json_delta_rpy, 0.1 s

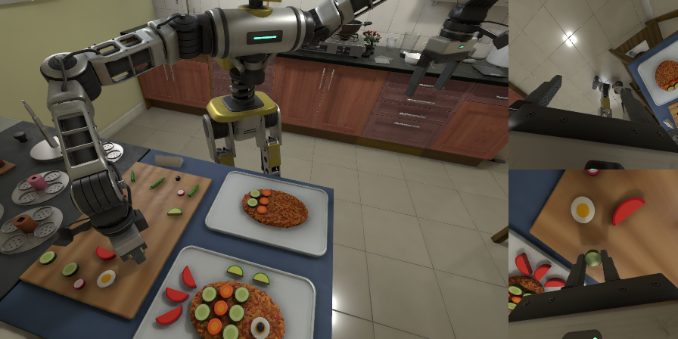R 443 -474 847, 0 0 -100, -96 -29 0, 28. L 439 322 1122, 0 0 -100, 0 -100 0, 110. Base. Camera 776 -356 1357, -65 34 -68, 42 90 5

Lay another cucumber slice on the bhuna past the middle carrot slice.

{"right": {"position": {"x": 0.1, "y": 1.1, "z": 1.8}}}
